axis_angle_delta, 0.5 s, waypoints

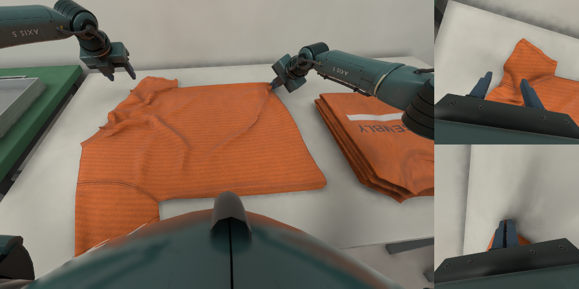R 742 -184 820, 60 22 -77, -52 -63 -58, 4. L 647 350 891, 46 7 -88, 17 -98 1, 61. Base. Head 3 50. Camera 106 4 1201, 64 3 -77, 5 -100 0

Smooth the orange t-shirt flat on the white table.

right position: 0.0 0.0 0.0; rotation: 0.00 -0.15 -0.99 0.5; gripper: 0.1
left position: 0.3 -0.3 -3.1; rotation: 0.66 0.75 -0.08 0.1; gripper: 5.2
base: 0.0 0.0 0.0
head: 0.0 -0.2
